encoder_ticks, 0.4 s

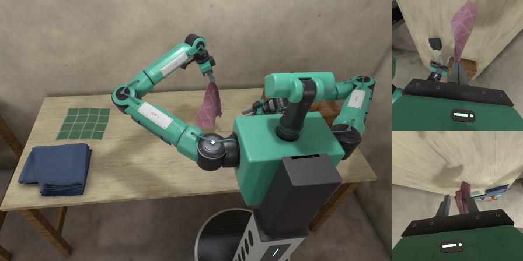R joints 91 43 -106 133 -132 36 42, 459 -4 193, 30 70 -65, -92 39 0, 37. L joints 99 51 -74 109 -65 87 -28, 523 167 392, -1 -43 -91, 100 -1 -1, 2. Torso joints 629. Base. Camera -503 401 1169, 67 -11 -74, -12 -99 3
3080,2542,845,3558,551,2454,2526,37,3170,2630,1206,3285,1313,3043,1731,2,629,0,0,2048

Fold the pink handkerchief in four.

2990,2465,923,3604,378,2688,2771,37,3171,2629,1206,3284,1314,3044,1732,0,628,0,0,2048
